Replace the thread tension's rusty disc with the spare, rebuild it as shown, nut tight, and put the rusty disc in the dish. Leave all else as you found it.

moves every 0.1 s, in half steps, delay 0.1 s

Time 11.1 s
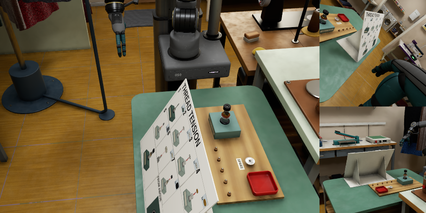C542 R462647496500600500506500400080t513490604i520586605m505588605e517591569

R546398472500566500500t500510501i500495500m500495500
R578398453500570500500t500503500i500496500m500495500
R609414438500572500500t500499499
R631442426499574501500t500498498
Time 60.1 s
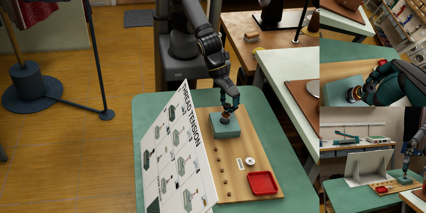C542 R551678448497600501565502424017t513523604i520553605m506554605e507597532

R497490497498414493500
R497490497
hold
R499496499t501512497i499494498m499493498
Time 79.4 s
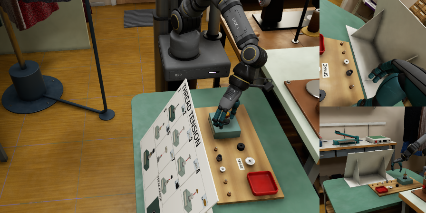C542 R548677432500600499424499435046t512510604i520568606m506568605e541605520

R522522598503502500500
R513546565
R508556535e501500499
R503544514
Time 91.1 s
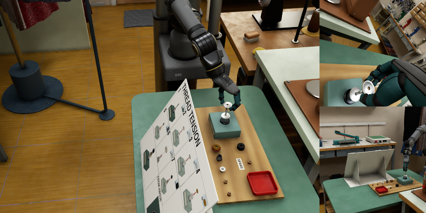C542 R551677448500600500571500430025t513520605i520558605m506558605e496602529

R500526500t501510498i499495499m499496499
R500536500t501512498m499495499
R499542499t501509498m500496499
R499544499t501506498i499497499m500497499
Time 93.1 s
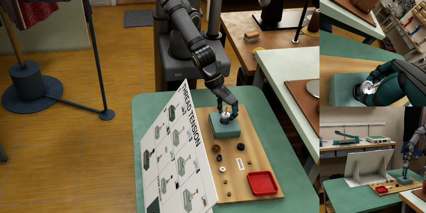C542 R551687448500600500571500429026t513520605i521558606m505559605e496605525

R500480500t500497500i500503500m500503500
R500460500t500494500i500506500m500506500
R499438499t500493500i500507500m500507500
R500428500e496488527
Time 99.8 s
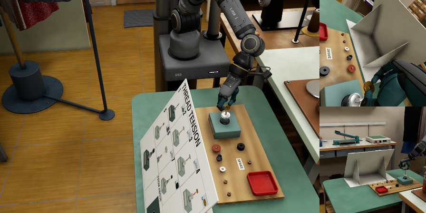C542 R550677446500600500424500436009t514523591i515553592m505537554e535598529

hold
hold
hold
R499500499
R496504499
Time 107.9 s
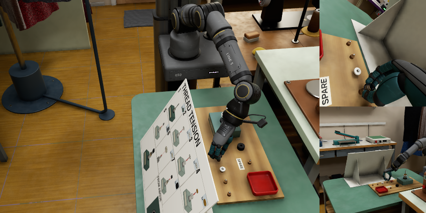C542 R542696412500600500423500436012t513528604i520552604m505553605e538625502

R511414546
R517410575
R525416601
R527428620e485406594
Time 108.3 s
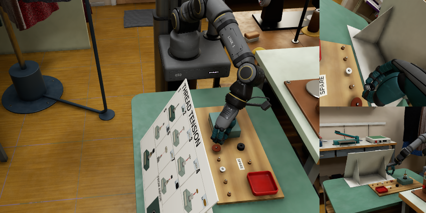C542 R544685418500600499424500436012t513528604i520552604m505553605e537615508

R531444629
R529460629
R527482611
R519500587
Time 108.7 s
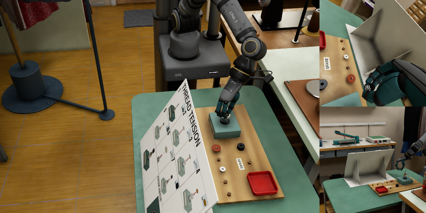C542 R549675439500600499424500435012t513528604i520552604m505553605e535602523

R511506555
hold
R502502510t501508497m500495498
hold
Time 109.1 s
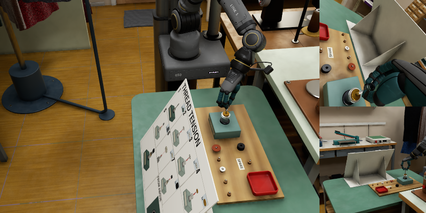C542 R551675448500600499423500436012t513528604i520552604m505553605e534597530

hold
hold
R500502500501498501500
R503506500
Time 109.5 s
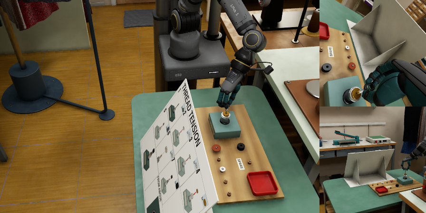C542 R551676448500600500423500436012t513528603i520552604m506553605e534597530

R503510500
R501516499
R499530499
R499540499
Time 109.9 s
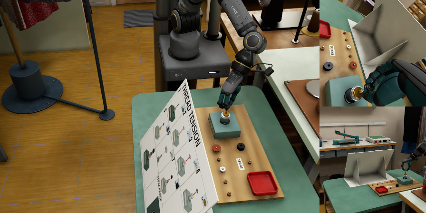C542 R551677448500600500424500435012t513528603i520552604m506553605e535598530

R499540499
R500532500
hold
hold
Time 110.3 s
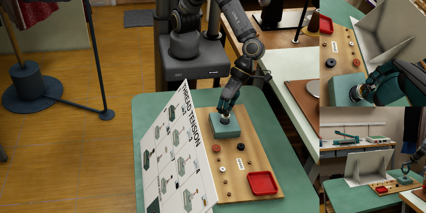C542 R552683448500600500424500435012t513528603i520552604m506553605e536599528

hold
hold
R497500500
hold
Rt501506499i499497500m499496499
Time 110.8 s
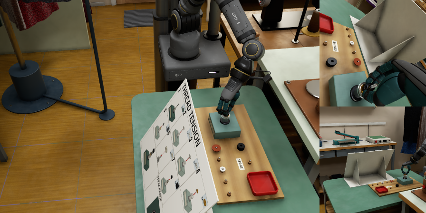C542 R552684448500600500424500435012t513528603i520552604m506553605e536599527

Rt500502500i500499500m500499500
Rt500499500i500501500m500501500
Rm501502500
R500498500t500498500i500502500m500502500
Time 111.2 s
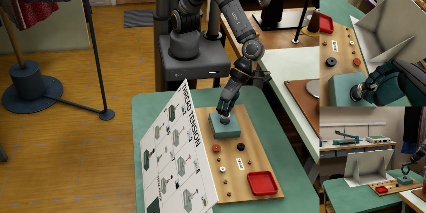C542 R551684448500600500424500435013t513527604i520552605m505553605e536599527

R500488500t500498500i500503500m500503500
R500476500t500494500i500506500m500506500
R499456499t500491500i500508500m500507500
R497444494m500506500
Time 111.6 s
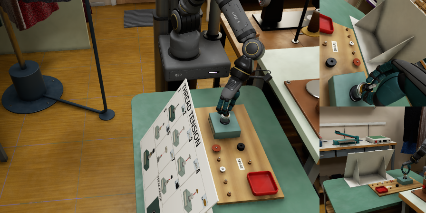C542 R552683448500600500424500435020t513524604i520556605m506557605e536599528

R492446470500496497500i500504500
R487458441500490497500t500497500
R479482406500486500500
R476502380500484500500
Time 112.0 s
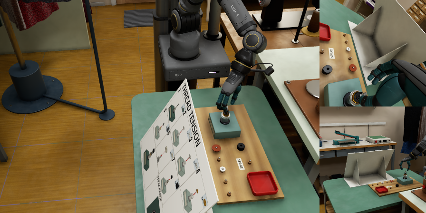C542 R551675445500600500425500434033t513517604i520562605m506563605e535598529

R473520363500484500500i500501500
R471534359499484499500
R470550361497484500500
R473564366497482500500
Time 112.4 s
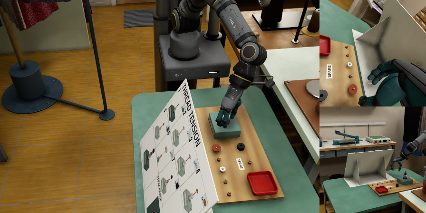C542 R547676425500600501431501428035t513516604i520563605m506563605e535607516

R475582382497482500500
R479596403497484500500
R484596435497484500500
R491584463497486500500
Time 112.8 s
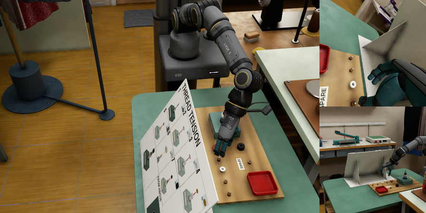C542 R544687406500600501438501422035t513516604i520563605m506563605e535625502

R495558485
hold
hold
hold
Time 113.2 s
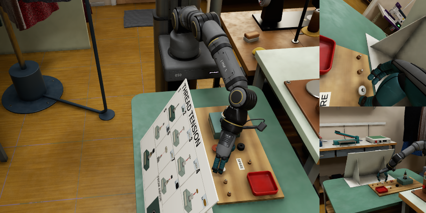C542 R543698402500600500442500418035t513516604i520563605m506563605e535632498

hold
hold
R500508500t500502500i500498500m500498500
R501516501t500508500i500493500m500492500
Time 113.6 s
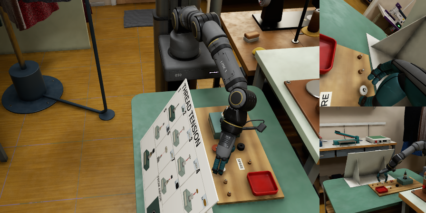C542 R543699402500600500443500418035t513516604i520563605m506563605e535632498

R501520501t500511500i500489500m500489500
R500516500t500502500i499500500m500499500
Ri499500500m500499500
Rt500502500i500496500m500497500
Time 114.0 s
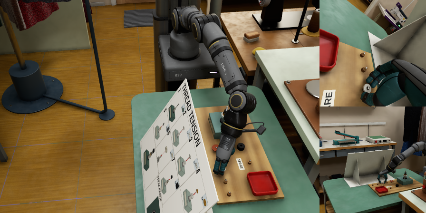C542 R543701402500600500443500418021t513523604i520557605m506556605e535633498

Rt500502500i500496500
Rt500503500i500496500
Rt500503500i500498500
Rt500501500i500499500m500499500
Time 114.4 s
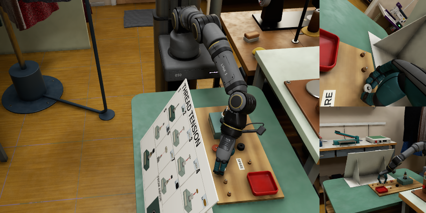C542 R543702402500600500443500418016t513524604i520553605m506552605e536634498

Rt500505499i500497499m499497499
Rt500500501i500501500m499500500
R499492501t500503500i500499500m500499500
R499482501t500506498i499497499m500497499
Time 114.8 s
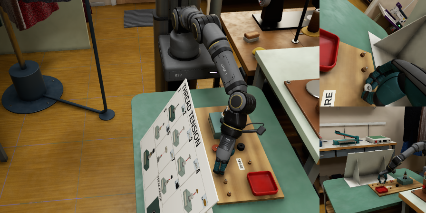C542 R543702402500600500443500418014t513525604i520553605m505552605e536634498

R499466501t501509497i499495499m500495498
R499452501
R500438508t500508498i499495499m500495498
R503428520
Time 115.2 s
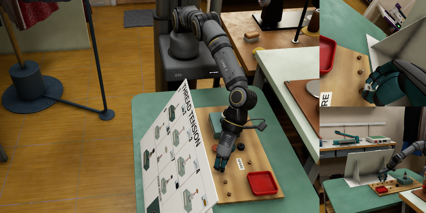C542 R543697402500600500443500418011t513527604i520552605m505551605e535632499

R508418549501500499500e487418540
R513414576
R517418604
R520430618
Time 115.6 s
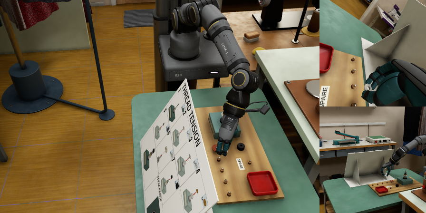C542 R544684409501600500443500418011t513527604i519551605m505550605e534621504

R522444631t501507498i500496499m500496499
R523456635m500497499
R522468637i500497499
R520480632t500506499
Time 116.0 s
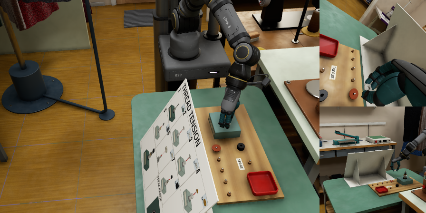C542 R548675429501600499443500418011t513527604i520551605m505550605e533604519

R515498611t500505499
R512510583t500504499i499498499m500498499
R507512551t500504499i500499500
R503508525t500503499m500499500
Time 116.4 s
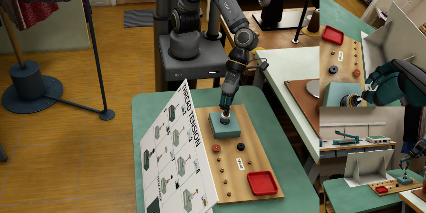C542 R551675446501600499443500418012t513526604i520551605m506550605e531596533

hold
hold
Rt500502499
hold
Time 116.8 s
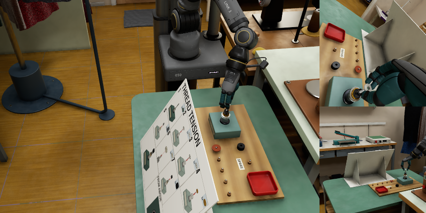C542 R551675448501600500443500418012t513526604i520552605m506551605e531595534

hold
R499504501t500505499i499498499m499497498
R499508501t501508498i499496499m499496498
R499514501t501509498m500496498
